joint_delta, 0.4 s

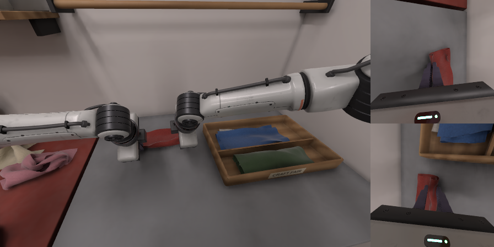R joints 106 11 -112 92 71 -61 -10, 580 11 24, 55 9 -83, -82 -14 -55, 28. L joints 93 41 -97 115 56 -82 -3, 536 168 18, 54 9 -84, 83 13 55, 5. Torso joints 208. Base. Camera 157 0 411, 80 0 -60, 0 -100 0

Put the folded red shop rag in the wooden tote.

R497503499509498500506491 L500500500498501501499501 B500500500
